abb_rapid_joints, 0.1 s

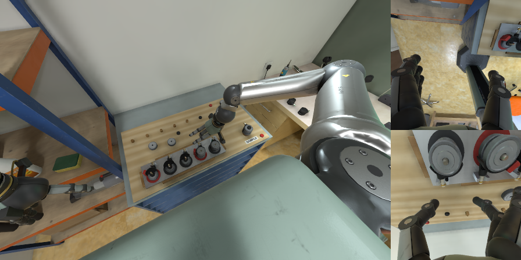R joints 88 65 -109 127 -60 -27 55, 456 -277 952, 31 5 -95, -2 100 5, 66, tips 0 -43 145, 23 102 130, 0 41 147, -23 101 131. L joints 138 68 -129 142 -81 15 -111, 347 312 1106, 0 0 -100, 0 -100 0, 126, tips 0 76 145, 23 -74 147, 0 -74 147, -23 -74 147. Torso joints 834. Base. Camera 119 -32 1550, 52 -25 -81, -43 -90 0
T_ROB_R: MoveAbsJ [88.4,65.4,-109.4,127.1,-60.4,-26.7,54.8], vmax, fine, tool0;
T_ROB_R: g_MoveTo 66.4;
T_ROB_R: Set_thumb [0.0,-43.0,144.9];
T_ROB_R: Set_index [23.0,101.6,129.8];
T_ROB_R: Set_middle [0.0,41.1,146.7];
T_ROB_R: Set_ring [-23.0,101.2,130.5];
T_ROB_L: MoveAbsJ [137.6,68.1,-128.9,141.6,-81.2,14.9,-111.2], vmax, fine, tool0;
T_ROB_L: g_MoveTo 126.1;
T_ROB_L: Set_thumb [0.0,75.7,144.9];
T_ROB_L: Set_index [23.0,-74.1,146.5];
T_ROB_L: Set_middle [0.0,-74.1,146.5];
T_ROB_L: Set_ring [-23.0,-74.1,146.5];
Set_torso [833.7];
Set_base [0.0,0.0,0.0];

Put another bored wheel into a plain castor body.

T_ROB_R: MoveAbsJ [87.8,68.6,-108.1,119.6,-56.7,-22.6,44.3], vmax, fine, tool0;
T_ROB_R: g_MoveTo 66.8;
T_ROB_R: Set_thumb [0.0,-43.4,144.9];
T_ROB_R: Set_index [23.0,102.4,128.9];
T_ROB_R: Set_ring [-23.0,103.2,128.6];
T_ROB_L: MoveAbsJ [137.5,68.0,-128.9,141.5,-81.2,14.9,-111.2], vmax, fine, tool0;
